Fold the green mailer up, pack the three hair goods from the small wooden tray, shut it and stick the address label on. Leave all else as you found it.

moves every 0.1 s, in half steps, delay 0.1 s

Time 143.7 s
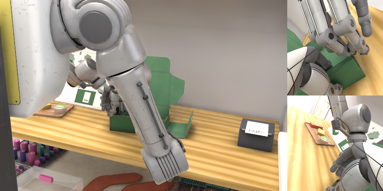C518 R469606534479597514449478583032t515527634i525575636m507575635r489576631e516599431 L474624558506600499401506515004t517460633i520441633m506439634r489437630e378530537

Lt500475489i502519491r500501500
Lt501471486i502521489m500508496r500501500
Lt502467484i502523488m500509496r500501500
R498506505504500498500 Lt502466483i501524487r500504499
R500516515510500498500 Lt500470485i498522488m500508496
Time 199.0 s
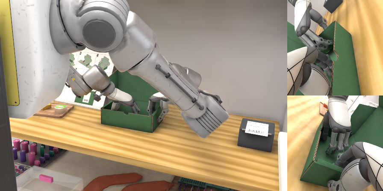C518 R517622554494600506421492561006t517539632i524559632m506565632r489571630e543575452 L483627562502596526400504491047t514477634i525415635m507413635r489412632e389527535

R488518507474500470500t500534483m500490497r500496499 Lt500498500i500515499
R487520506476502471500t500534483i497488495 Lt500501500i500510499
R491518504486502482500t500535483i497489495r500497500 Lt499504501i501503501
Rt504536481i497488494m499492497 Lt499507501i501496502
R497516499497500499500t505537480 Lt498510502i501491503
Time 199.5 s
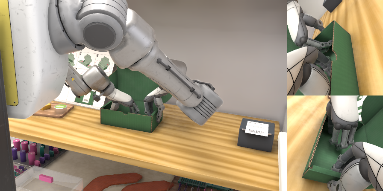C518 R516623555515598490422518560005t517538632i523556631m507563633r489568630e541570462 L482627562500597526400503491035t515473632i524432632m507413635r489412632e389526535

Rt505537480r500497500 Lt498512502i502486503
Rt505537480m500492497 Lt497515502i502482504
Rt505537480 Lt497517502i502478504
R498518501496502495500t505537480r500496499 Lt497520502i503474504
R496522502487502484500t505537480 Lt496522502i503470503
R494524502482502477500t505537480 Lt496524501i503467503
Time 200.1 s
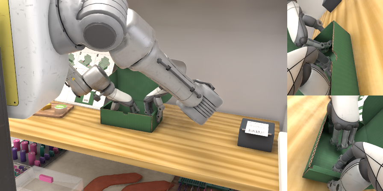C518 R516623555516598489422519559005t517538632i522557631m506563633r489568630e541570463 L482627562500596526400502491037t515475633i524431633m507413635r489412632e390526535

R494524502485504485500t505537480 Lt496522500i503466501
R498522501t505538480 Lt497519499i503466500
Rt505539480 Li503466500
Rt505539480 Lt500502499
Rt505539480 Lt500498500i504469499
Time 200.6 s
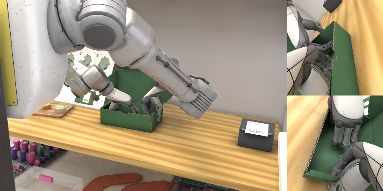C518 R516623555525595482425531558006t516537632i522555630m507563632r489567630e539568468 L482627562501597525400503492066t511498634i524419634m507413635r489412632e389527535

Rt505539480 Lt501496500
R499520498498498501500t505539480 Lt501494500
R501516497504490509500t505539480 Lt501493500
R503512497507484517500t505539480 Lt502490501i503493499
R503510497510480522500t505538480r500497500 Lt502488501i502502501
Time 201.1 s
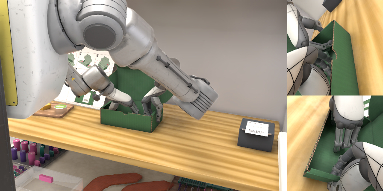C518 R516623555523596484422528556006t517537632i522555630m506562633r489566630e540568467 L482627562500597525400502491078t511497633i526392634m507413635r489412632e390525535

R501508497510480524500t505538481i500488495 Lt502486501i501509502
R501506497512478523500t504537481i500487494 Lt503484500i501513502
R499504498512478523500t504536481i499485493r500497499 Lt503482500i501517502
R499504498513478525500t504535481 Lt503479500i500521503
R497502499510480524500t504534482i498483492r500497499 L498522496t504476500i500525502
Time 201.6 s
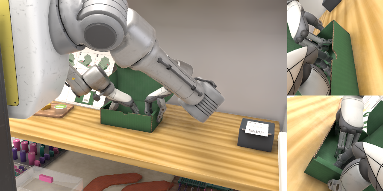C518 R516623555506600497409507541004t517540632i524558632m506561632r489564630e543568463 L482627562500597526400502491079t511497633i526391633m507413635r489412632e390525535

R496502502506486515500t504534482i499482491 L497502497t504474499i499529502
Rt504533483 L496476495t504475499i499531501e506468504
Rt504533483i491481490 L494440496t502490499i499526499
Rt504533483 L497406493500500500500t499508501i499507499
Rt504532483i492480489 L505402481496496495500t498513501i500493500
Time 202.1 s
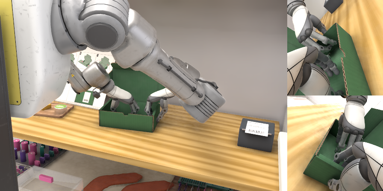C518 R516623556495600502406495532003t517541631i529559633m506562633r489564630e543569462 L482622562500597526400502491038t515472633i525423635m507413635r489412632e389519536

Rt504531484 L512418468491490489500t498512501i500488501
Rt503531484m500492497 L520450461485482485500
Rt504533483i500475488m500489496 L524476459483478481500
Rt504533483 L527494456482478479500
Rt504533483m499490496 L526498454482476479500i500499500
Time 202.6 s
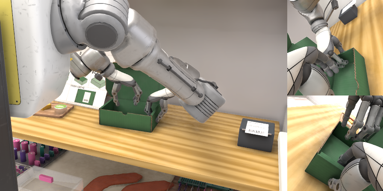C518 R516623555495600502405495532003t517542631i522561633m507562633r489563630e543568462 L486605554508598517403511480056t513485634i525414636m507413635r489412632e385509538

Rt504533483i499475487 L526500454482476479500
Rt504534483 L530500454482476477500
Rt504533483 L541502449482478477500e503576488
Rt504533483 L555506450485480480500
Rt504533482i498475486 L573512453491488489500
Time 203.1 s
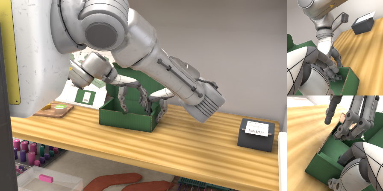C518 R516623555495600502405495532003t517542632i523560634m506562633r489563630e543569462 L495605542523597505413523457057t513485634i525413636m507413635r489412632e381526537

Rt503533483 L575514463496494495500
Rt503533483i498474486 L550508479
Rt503533483r500498500
Rt503533483
Rt503533483r500497499
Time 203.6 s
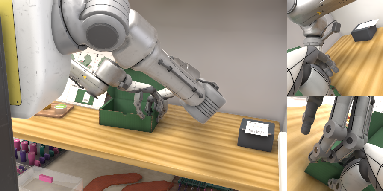C518 R516623555495600502406494532003t517542632i523560633m506562634r489563630e543569462 L510607535528596502416525451057t513485634i525413636m507413635r489412632e392534532

Rt503533483r500496499
Rt503533483
Rt503533483
Rt503533483i498474485
Rt503533483
Rt503533483
Rt503533483
Rt503533483
Rt503533484i498473485
Rt503533484
Rt503533484
Rt503533483
Rt503533483
Rt503533483i498473484
Rt503533483
Rt503533483
Rt503533483 L499504498
Rt503533483 L499514498502498499500
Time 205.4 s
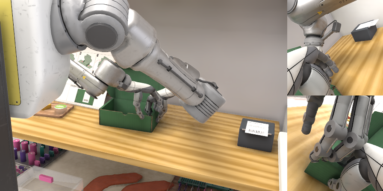C518 R516623555495600502405495532003t517542632i523560633m506561633r489563630e543569462 L509607535528596502416525451057t513485634i525413636m507413635r489412632e392534532

Rt502532484 L499514498
Rt502532484i498472484m500491496 L497508499500498500500
Rt502532484 L497500499
Rt502532484
Rt502532484
Rt502532484
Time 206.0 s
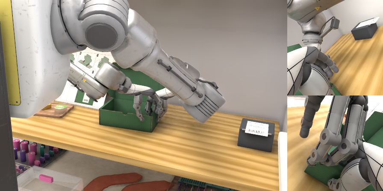C518 R516623555495600502405495532003t517541632i523560633m507561634r489563630e543569462 L509610535528596503417526450057t513485634i525413636m507413635r489412632e392537532

Rt502532484
Rt502532484 L493502494
Rt502532484r500497500 L487506490e491506500
Rt502532484 L487512490e495510498
Rt502532484 L491514495e498512496
Rt502532484r500496499 L497516497e504516494
Rt502532484r500495499 L497516499e501516493
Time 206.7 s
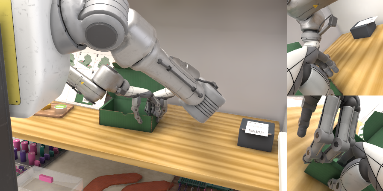C518 R516623555495600502405495532003t517541632i523560633m507561634r489562631e543569462 L508612534528596503417526450057t513485634i525413636m507413635r489411631e391539531

Rt502532484 L497514499r499503500e502512495
Rt502532484 Le503508497
Rt502532484m499492496r500495498
Rt502532484 L498510501r499505501
Rt502532485
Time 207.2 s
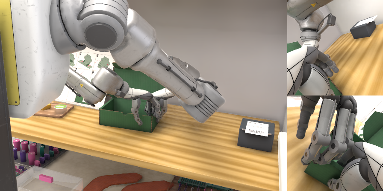C518 R516623555495600502405495532003t517541632i523560633m507561634r489562632e543569463 L508613533529596504417527451057t513485634i525413636m507413635r489410630e390541531

Rt502532485 Lr498505501
Rt502532485 Lr498506501
Rt502532484
Rt502532484
Rt502532484 Lr499506501
Rt502532485 Lr499507501
Rt502532485
Rt502532485 Lr499507501
Rt502532485m500492497
Rt502532485 Lr499508501
Rt502532485
Rt502532485
Rt502532484
Rt502532485
Rt502532485 Lr499508500
Rt502531485
Rt502531485
Rt502531485
Rt502531485 Lr499509500
Rt502531485
Rt502531485
Rt502531485 L496512500494498502500
Rt502531485
Rt502531485
Rt502531485m499493497
Rt502531485
Rt502531485 Lr499509499
Rt502531485
Rt502531485
Rt502531485 Lr499510500
Rt502531485
Rt502531485 L494512501
Rt502531485 L492516501
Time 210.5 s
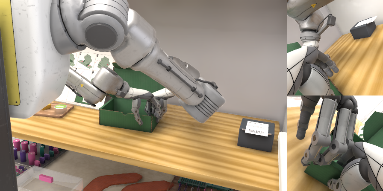C518 R516623555495600502405495532003t517541633i523559633m506561634r489562631e543569463 L508613534529595504417528451057t513485634i525413636m507413635r489411631e390541531

Rt502531485 L490520502
Rt502531485 L492524501r498511500
Rt502531485 L492526501
Rt502531485
Rt502531485 L494524502r498513500
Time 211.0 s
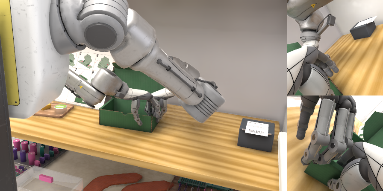C518 R516623555495600502405495532003t517541633i523559633m506561634r489562631e543569463 L508613533530595506417529452057t513485634i525413636m507413635r489409631e389542530

Rt502531485 Lr498514500
Rt502531485 Lr498514501
Rt502531485 Lr498515501
Rt501531485
Rt501531485
Rt501532485i498473484 Lr497516500
Rt501531485
Rt501531485
Rt501531485 Lr498517500
Rt501531485
Rt501531485
R497508497495500489500t501532485 L491524504r498517500
R495510498491500480500t501532485 L487524506
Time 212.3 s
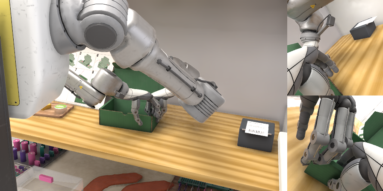C518 R516623555495600502405495532003t517541633i523559633m506561634r489562631e543569463 L508613533531595506417530452057t513485634i525413636m507413635r488411631e389543530

R493514499491500474500t501532485 L485526506r498518499
R494518501490502472500t501532484m500493497 L485526506
R497518499492502482500t502533484 Lr498520499
Rt502533484m500494498r500497499 Lr498521498
Rt502534483m500495498 Lr498523498
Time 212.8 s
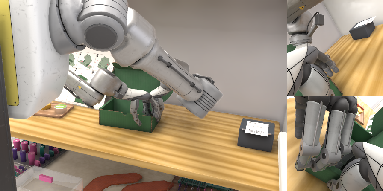C518 R515623555514599496407515533003t517540633i523558632m506560633r489560631e542567467 L507613533531595506417530453057t513485634i525413636m507413635r489408632e388543530

R503516497497500499500t505539478i499483492m500493496r499495498
Rt505539478 Lr497524497
Rt505538478 Lr497525497
Rt505538479i494483492
Rt505538479i493484492 Lr497526497
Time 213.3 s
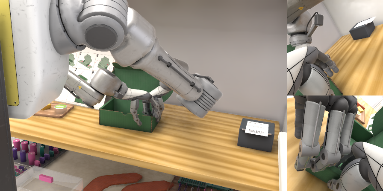C518 R515623555515599496407515533003t517540633i529558633m507560632r488561631e542567467 L507613533531595506417530453057t513485634i525413636m507413635r489408632e388543530

Rt505538479 Lr498526496
Rt505538479i496482492m499492497 Lr498527496
Rt505537480
Rt505537479 Lr498528495
Rt505537479 Lt500501500
R501512497500500504500t505537479 L492514506t499504500i500496500m500496500r498525496
R503508497504500514500t505537479 L495494504t499506500i500494500m500494500r497522497
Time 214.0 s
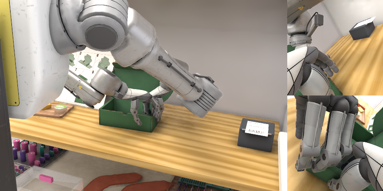C518 R515623555514599496406515532003t517541632i524559633m506561633r488561631e542567467 L507613533531595506417530453057t513486634i525413636m507413635r489409631e388543530

R505504496506502519500t505537480i497481491 L480472509e495454518
R509500496507502521500t504536480i497479489 L454452514r499515498e464440529
R508498494507500517500t504534482i497475488m500491496 L429450526500500504500r499511498e444432533
Rt504534482 L419468535504508509500r502489502
R498500496501500502500t504534481m499490495 L431486543511514515500r502483503
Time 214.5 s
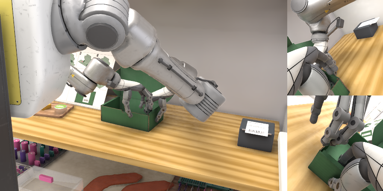C518 R516623555499600501405498532003t518543632i522562634m507561633r488559630e543568463 L497605538528596504416526452068t512491634i525407636m507407635r486429629e382533535

Rt503530484i500478490m499491496r501497499 L452496545515520520500r503483502
Rt502523489i500482492m499494497r501499500 L470500546516524521500r501487500
Rt502526487i501480491m500493496r500498500 L477500547516524521500
Rt503530485i502478490m500491496r500497499 L476500545518522521500
Rt503534482i500475488m500490495r500496499 L475500543518522523500
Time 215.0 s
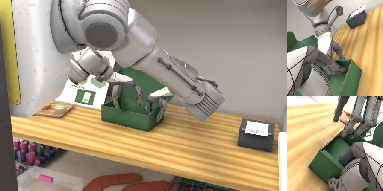C518 R516623555498600501405498532003t517543632i522563634m506561633r489559631e543568463 L487605550513598513405516472068t512491634i525407636m507407635r488407631e380516539

Rt503534481i498476488 L473500544518524523500
Rt503534481i496477489 L475500543518524521500
Rt503534481 L481500532513518516500
Rt503534481i498476488
Rt503534481 L496498502
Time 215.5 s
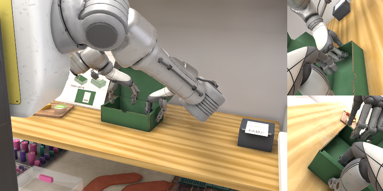C518 R516623555498600501405498532003t517543632i521562634m506561633r489559631e543568463 L481605561500597526400502491068t512491634i525407636m507407635r488407631e387503538

Rt503534482
Rt503534481r500497499
Rt503534481i496477488
Rt503534481
Rt503534481 L498500496
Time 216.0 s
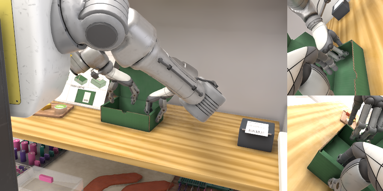C518 R516623555498600501405498533003t517542632i524562634m506561633r489559631e543568463 L481605561500597526400502491068t512491634i525407636m507407635r488407631e387502538

Rt503534481 L497500497
Rt503534482 L497500497
Rt503534482
Rt502533482
Rt502533482 L498500501500502500500r500501500
Rt502533482 L500506515500514500500t500495500i500503500m500502500
Rt502533482 L504518529500522500500t500499500i500501500m500501500
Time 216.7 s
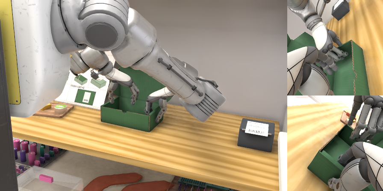C518 R516623555498600501405498532003t517542632i523562634m506561633r489559631e543568463 L481605561500597526400502492068t512491634i525407636m507407635r488407631e387503538

Rt502533482 L505542531500522500500t500494500i500503500m500502500
Rt502533482 L504562524500514500500t500501500i500499500m500500501
Rt502533482 L503576518m500499500
Rt502533482 L503576512501502497500m500499500
Rt502533482 L502560504
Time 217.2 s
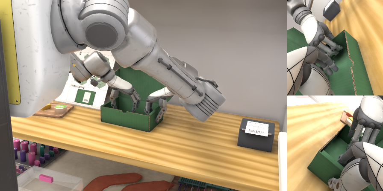C518 R516623555498600501405498532003t517542632i523562634m506561633r489559631e543568463 L483618568503597525400501506064t512489634i525408636m507408636r488407631e390516536

Rt501524489i499483493m500493497r500498499 L498538501502500499500
Rt500507497i500495498m500498499r500499500 L499522498
Rt500499500i500501500m500501500r500501500 L498518496
L495524498
Ri500501500m500501500r500501500 L494530501
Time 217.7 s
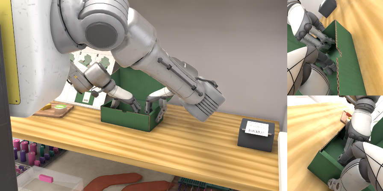C518 R516623555498600501405498532005t517541632i523563634m506562634r489560631e543568463 L484627568505597526400503506065t512490634i524409635m507407635r488407631e390527535

Rt500500499m500501500r500501500 L496530500t500501500
Rt500498500i500503500m500503500r500504500 Li501498501
Rt499493500i500506500m500506500r500507499
Rt498491502i501508500m500508501r500510500 Li502497501
Rt499493501i502507500m500508501r500507500 Li502496501
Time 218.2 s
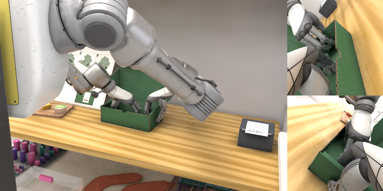C518 R515623555498600501405498532013t517538632i523568635m506566634r489564631e543568463 L484627568505596526400504507066t512490634i524410635m507407635r488407631e391528534

Rt499497501i502505500m501506501
Ri502503501 Li502495501
Rt500500501m500499501 Li503495501
Ri501499501m500497501 Li503494501
Ri500498500m500496500
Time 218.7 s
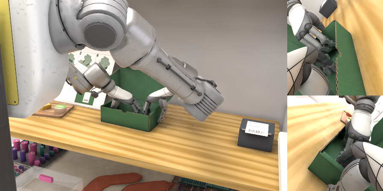C518 R516623555498600501405498532029t515531634i526577636m507575635r489571631e543568463 L484627568505596526400504507066t512490634i524410635m507407635r488407631e390528534

Rt500501500m500500499r500498500
R503502501502500506500t501504500i499494499r500495500 Lt500501500i503493501
R503504501505500511500t501505500i499493500
R503504501504500514500i499499500r501500500
R503504501504500514500t501504500r500502500 Li503492500
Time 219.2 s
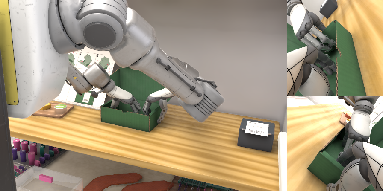C518 R516623555495600503406494532023t516534634i525573636m507574635r489568631e542569463 L484627568506597526400504506065t512490634i524410636m507407635r488407631e390529534

R504502500503500512500t501504500
R502502499504500509500
Rt501504500 Li503492500
Rt500500499i500497499 Lt500502500i503491500
Rt501508497i500493498m500498499r500498499
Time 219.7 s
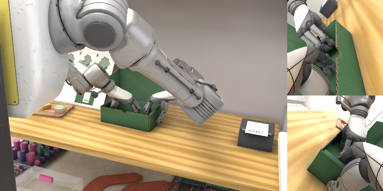C518 R516623555486599506406485532020t516538635i525575636m507574635r489571632e542570461 L484627568506597526400504506065t512490634i525409635m507407635r488407631e390529534

Rt501515494i499489497m500496499r500497499
Rt502519493i499488497m500495499 Li504490500
Rt501518493i499491498
Rt501516494i499494499r500499500
Rt501515495r500499500
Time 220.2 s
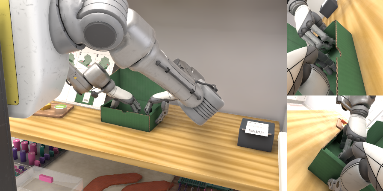C518 R516624554486599505406485532010t517543633i525568634m507569634r489568631e542570461 L484627569506597526400504506066t512491634i525410635m507407635r488407631e390529534

Rt501515494i499494498 Lt500501501i503489500
Rt501516494i499493498m500499500r500499500 Li503488500
Rt501516494m500498500
Rt500516494r500499500 Li503488500
Rt500516494i500493498r500499500
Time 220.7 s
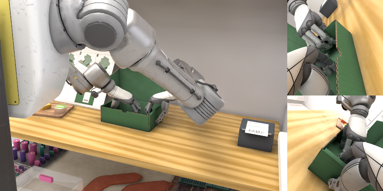C518 R516624554486599506406485532008t517543633i524568635m506568634r489566631e542570461 L484627569505597526400504506065t512490634i525409635m507407635r488407631e390528534

Rt500517494 Lt500502500i503487500
Rt500517494r500499500
Rt500517494i499493498
Rt500517493r500499500 Lt500503500i503487500
Rt500517493 Li503486500
Rt500517493r500499500 L495526498
R493500503496500491500t500516493 L495506498
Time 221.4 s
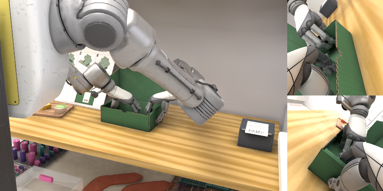C518 R516624554486599506406485532007t517544633i525567635m506567634r489565631e542570461 L484627569506596526400504506065t512490634i525409635m507407635r488407631e390528534

R493498503494500485500t500516493r500499500 L497478497
R493496503495500489500t499515494r500498500 L497442493t500501500
R495496498499500494500t499513495i499492498m500498499 L494408485501498502500t500499500i499498500m500502500r500502500
R495496493501500497500t498513495r500497499 L494402472497496497500t501495500i497506500m500506500r500506500
Rt498513495 L499412463491490495500t501492500i497511500m500509500r500509500
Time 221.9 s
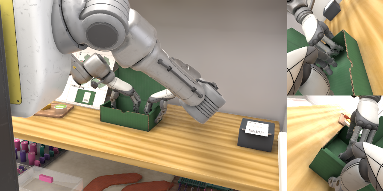C518 R516624555494600502406493532005t518546632i525568635m507567634r489565631e543569462 L483615567504597526400503506074t512492634i527395635m507408635r488408631e388517537

Rt498513495i499491497r500497499 L508444457484484489500t502490500i498512500m500511500r500511500
Rt498513495 L517474453480478485500t502490500i500511500m500511500r500511500
Rt498513495 L520496450479476481500t502491500i500510500m500505500r500505500
Rt498513495r500497499 L520500450479476481500t501492500i500511500m500505500r500505500e475560502
Rt498513495i499492498 L521500447479476481500t500498500i500511500m500503500e478564499
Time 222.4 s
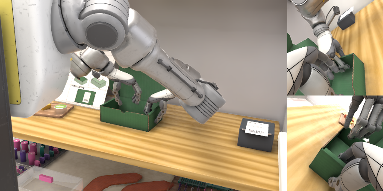C518 R516624555494600502406493533005t518546633i525567635m507567634r489564631e543569462 L487605555513598513402514488044t514478634i525413635m507422635r488422631e382512539

Rt497513495 L523500448479476481500t500497500i500511500e481570495
Rt497513495 L533502444480476480500i500505500e489578490
Rt497513495m500497500 L547508443481478482500t500499500i500501500m500501500
Rt497513494i499491497m500497499 L568514445488486488500t501492498i500503499m500502499
Rt497513494 L573518451495494493500t500499500i500502500m499500500
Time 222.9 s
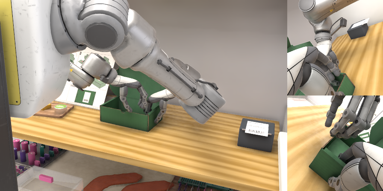C518 R516624555494600502406493533005t518546633i525567635m507566634r489564631e543569462 L497606541527596499410525464034t514474634i525423635m507425635r488425631e378528537

Rt497514495r500497499 L550512470m500499500
Rt497514495 L517502488
Rt496514495i499492498
Rt496514495r500497499
Rt496514494
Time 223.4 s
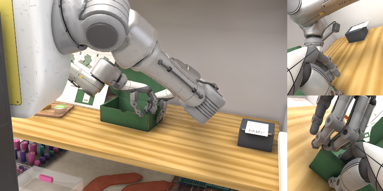C518 R516624555494600502406493533005t518546633i525567635m507566634r488564631e543569462 L506608536528596499411526463032t515473634i525425635m507425635r488425631e386535534

Rt496514494i499491497
R498496496t496514494
R498496494t496513494r500496498
R498496494t495513494
Rt495513495m500497499
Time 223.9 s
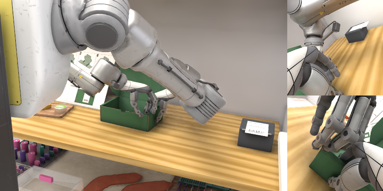C518 R516624555494600502406493533005t518546633i525567635m507566634r488563631e543569462 L506608536528596499411526463032t515473634i525425635m507425635r488425631e386535534

Rt495514495r501498499
Rt495514495
Rt495514494 L499500498499494498500
Rt495514494 L500500496497482493500
Rt495514494 L501502493494474487500
Rt494513495 L501502493494468485500
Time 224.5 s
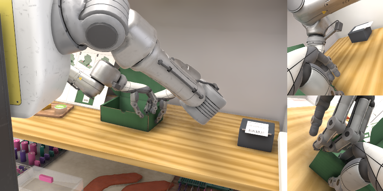C518 R516624554494600502406493533005t518546633i525567635m507566634r489563630e543569461 L506608536531595499415528456032t515473634i525425635m507425635r488425631e385539533

Rt494513495 L503502492494468485500e494566472
Rt494513495 L503502492496468486500
Rt494514495i499492498 L504504494497472488500
Rt494514495 L500510496497484493500
Rt494514495 L498512496
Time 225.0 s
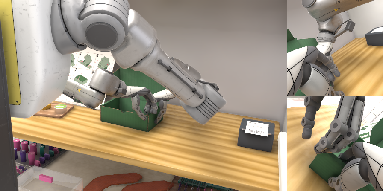C518 R516624554494600502406493533005t518546633i525567635m507566634r489563630e543569461 L508609535541591504433534434032t515473634i525425635m507425635r488425631e383555526

Rt494514494i499491497 L497514499
Rt494514494m500497499 L497518499
Rt494514494 L497524499
Rt494515494 L497528499498500501500r500501501
Rt494515494
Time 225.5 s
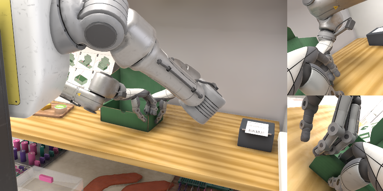C518 R516624554494600503406493533005t518545633i525567635m507565634r489563630e543569461 L508611535543590507434536434032t515473634i525425635m507425635r489423630e383559524

Rt494515494 Lr499503502
Rt494515494i500492498
Rt494515494 Lr499504503
Rt494515494
Rt494515494m499496498 Lr499504503
